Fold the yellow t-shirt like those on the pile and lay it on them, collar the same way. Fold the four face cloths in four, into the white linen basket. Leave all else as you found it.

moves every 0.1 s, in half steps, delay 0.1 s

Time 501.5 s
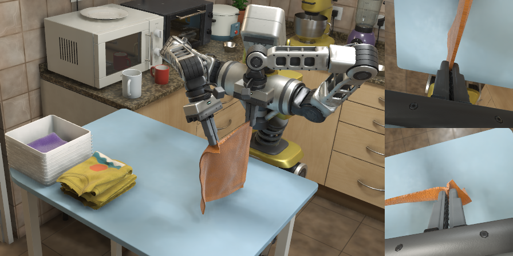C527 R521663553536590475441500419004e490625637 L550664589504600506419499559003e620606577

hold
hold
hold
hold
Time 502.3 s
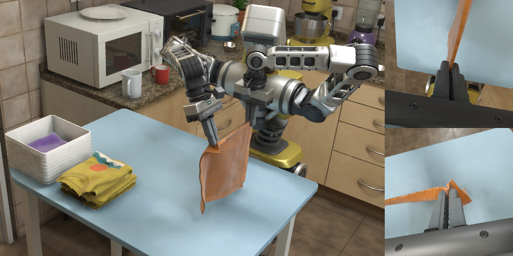C527 R521663553536590475441500419004e490625637 L550664589504600506419499559003e620606577

hold
hold
hold
R499514502 L499508502497498500500
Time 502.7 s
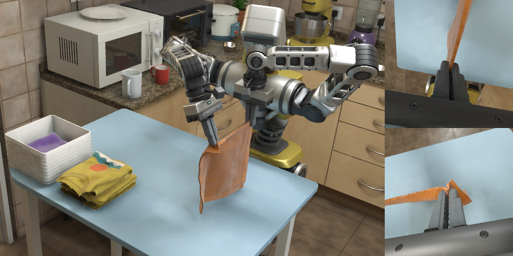C527 R521663553536590475441500419004e490625637 L550664589504600506419499559003e620606577

R499528504 L498518503496498502500e497510488
R493540509499500502500 L494528508498500503500e493516479
R487542513 L487534513498500506500e490512484
R479540519499502502500 L477532520499498507500
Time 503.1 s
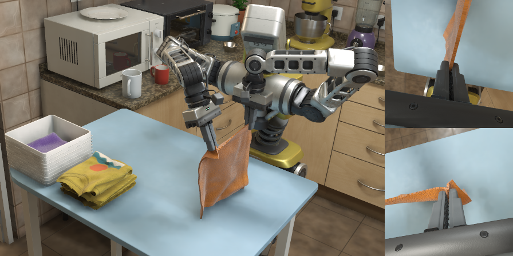C527 R521668554535590474441500419004e487626638 L550668590502600504419500559003e619607575

R472532526499502504500 L467530525501498508500
R462528531498502506500 L461528530502500510500
R458526533498502506500 L457528532502500510500
R458526533501500506500 L455526533502498510500
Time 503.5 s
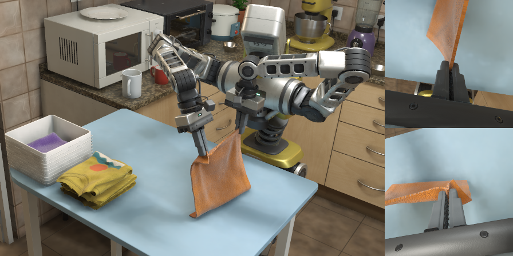C527 R514676560532591473440497420004e480626644 L542675596496600504419494559003e614607574

R459526532501500508500 L458528533505500509500
R462528528502502510500 L461530530505500509500
R465528528502502510500 L463530527505500509500
R466530527504500511500 L463530527505500509500
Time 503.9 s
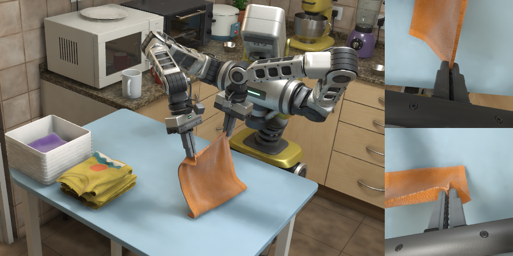C527 R507681566527592473439494421004e473626650 L534680602490599507420488558003e605607574

R464530525504500514500 L463532527507500508500
R466530527504500514500 L463532527507500508500
R466528527504502511500 L463532527507498508500
R467526525504502511500e496492515 L462530528505498509500e463504508
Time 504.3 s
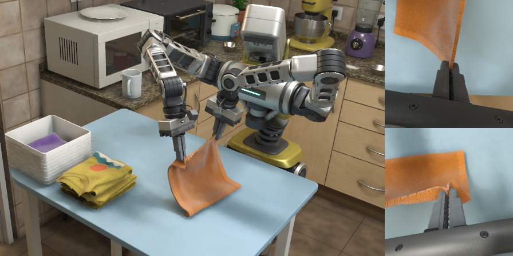C527 R499687571519595476440492421004e470626654 L527687607485598511420482558003e597609574

R467524525504500514500 L462530528505500509500e461504510
R467524525504500514500 L463528530507500508500e460506509
R468524523506500515500 L463528530505500507500
R468522523505502517500 L462528528505500507500
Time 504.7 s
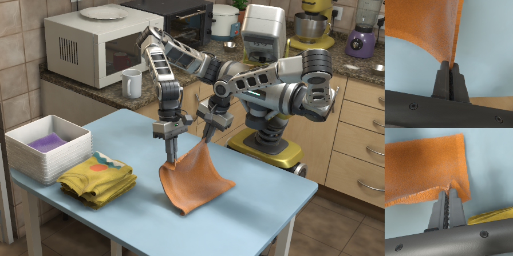C527 R492693577510597478440489421004e469624657 L519694614479597515421475556003e588610576

R468518523505502517500 L462528528505500507500
R468518523503500515500 L462526528504500508500
R470518522504500514500 L462526528504500508500
R476514517503500512500 L468520523503500505500
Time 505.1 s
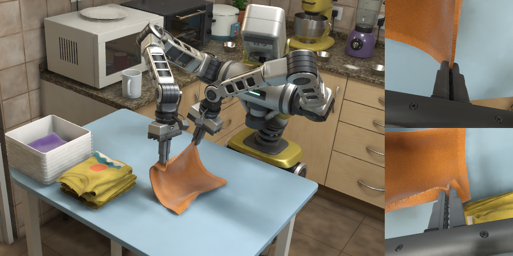C527 R485697582499598482441485421004e469622659 L510700620475595517423470556003e579612579

R484508510502500510500 L478514515505500504500
R493504505 L488506508
hold
R500500500
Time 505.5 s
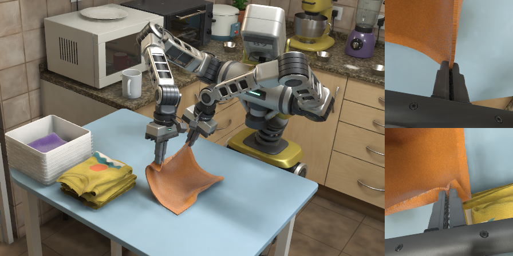C527 R482699584492598484442483421004e469622659 L505703623473594520424466555003e574615580

hold
R500498500 L503498500
R504486498500500497500 L505484497497500498500
R508468493499500492500 L511466493494500495500
R512452489497498488500 L517448488493500492500
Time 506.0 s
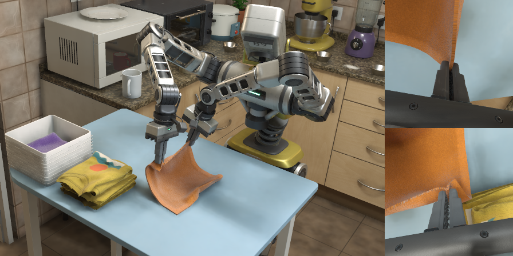C527 R482698584493598484441483421004e469622660 L506702623473594519423467555003e574614581

R516444487497498485500 L525438484493500489500
R521442483497498482500 L529434480492500488500
R523444480497498482500 L533438478490500487500
R526446480497500485500 L533440475490500487500
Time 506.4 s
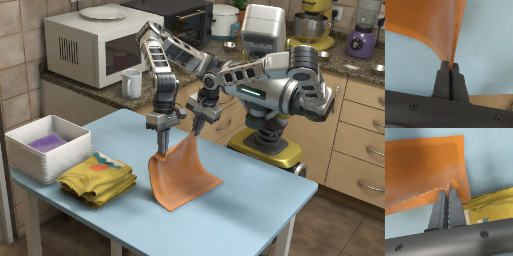C527 R485687581504598482441488420004e468621661 L511689620480597514421476557003e581609581

R529446477496500486500e516490490 L537440473493500487500
R534446473496498486500 L542442470493500487500
R537450470497498488500 L545448467490500487500
R539458470497498488500 L544454464490500487500
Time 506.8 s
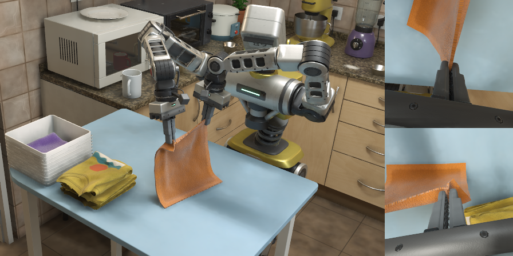C527 R491675577515597479440492420004e471620659 L519677614489599508420486558003e589606581

R542466467496498486500 L547462463493500487500
R547470463496498486500 L551468462496500489500
R550472460496498486500 L554472458496500489500
R557478458497498488500 L558476457496500489500e549498490
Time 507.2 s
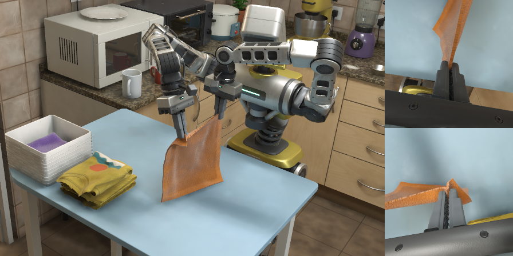C527 R500667570525594477441496420004e475621653 L529668606497600503419496559003e597604580

R558484457497498488500 L559482455498500490500e550500492
R558490457496498489500 L559488455496500489500
R556496455496500489500 L559496455494500488500
R558500457495500491500 L559500455492500488500
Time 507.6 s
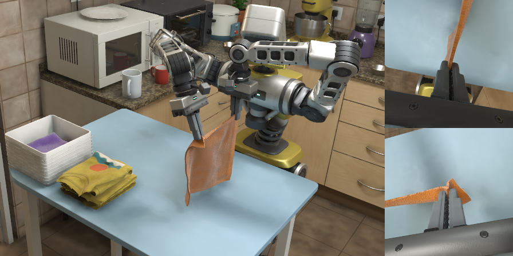C527 R512664561533591475442499419004e482623645 L541664597504600500419503559003e608604578

R557500458493500492500 L558500457492500488500
R547500466495500493500 L547500466493500492500
R532500477 L532500477495500493500
R516500487 L516500487
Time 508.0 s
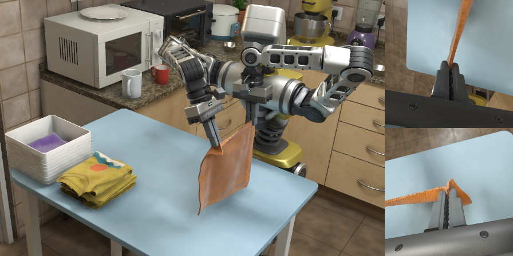C527 R524664552538588472441500419004e489626637 L553664588511599496419511558003e617607575

R505500497498500499500
hold
hold
hold
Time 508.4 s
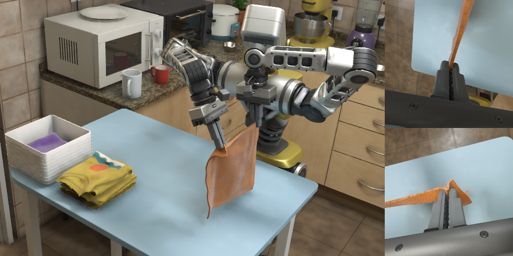C527 R526664550539587471441500419004e491627636 L555664587513599494420513558003e618607575

hold
hold
hold
hold
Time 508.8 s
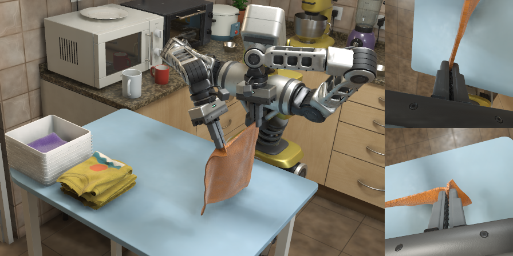C527 R526663550539587471441500419004e491627636 L555664587513599494420513558003e618607575

hold
hold
hold
hold
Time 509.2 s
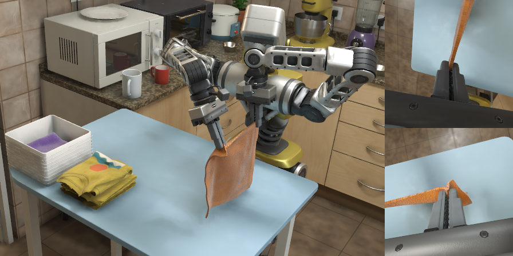C527 R526663550539587471441500419004e491627636 L555664587513599494420513558003e618607575

hold
hold
hold
hold
